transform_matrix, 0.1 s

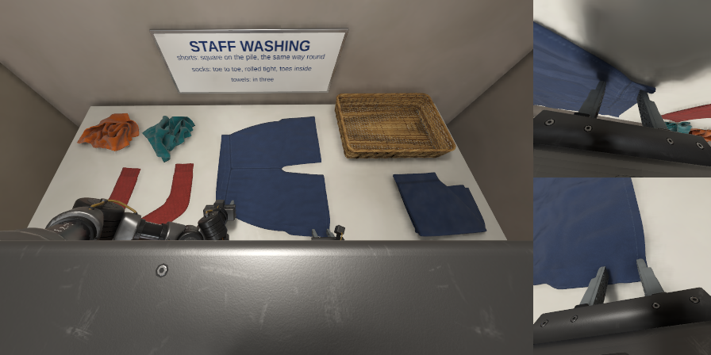R 282 -211 18, 65 1 -76, 1 -100 0, 46. L 401 172 18, 65 1 -76, -2 100 0, 51. Base. Head 0 63. Camera 112 0 821, 46 0 -89, 0 -100 0
right matrix: 0.759 0.009 0.651 0.282 0.005 -1.000 0.008 -0.211 0.651 -0.002 -0.759 0.018; gripper: 0.046
left matrix: -0.763 -0.017 0.646 0.401 -0.010 1.000 0.014 0.172 -0.646 0.004 -0.763 0.018; gripper: 0.051
base: 0.000 0.000 0.000
head: 0.000 1.099

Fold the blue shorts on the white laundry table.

right matrix: 0.765 0.009 0.644 0.282 0.005 -1.000 0.008 -0.207 0.644 -0.002 -0.765 0.016; gripper: 0.041
left matrix: -0.764 -0.017 0.645 0.402 -0.011 1.000 0.013 0.169 -0.645 0.003 -0.764 0.016; gripper: 0.041
head: -0.002 1.098
